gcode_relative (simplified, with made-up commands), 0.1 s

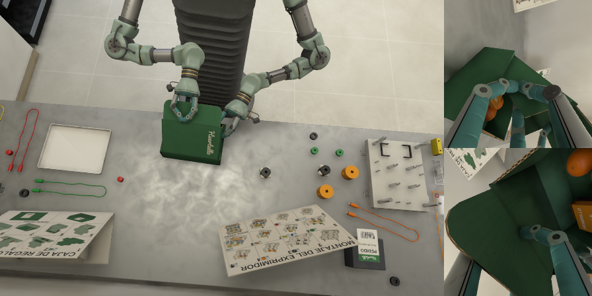R 571 -34 216, 94 2 -34, -19 86 -47, 1, tips 0 -8 141, 11 6 143, -5 2 140. L 569 117 119, 90 -35 -26, 41 46 79, 1, tips 0 6 145, 7 -3 142, -10 -6 147. Base. Camera 950 150 1149, -30 -3 -95, -16 99 2

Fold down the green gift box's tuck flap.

T1 G91 G1 X-0.9 Y-0.1 Z-0.3 A0.0 B-4.1 C0.0 S0.0
T1 M100 (thumb) 0.0 -4.0 2.6
T1 M100 (index) 4.4 3.0 4.0
T1 M100 (middle) -4.1 2.4 3.7
T2 G91 G1 X0.0 Y0.0 Z0.0 A0.0 B0.0 C0.0 S0.0
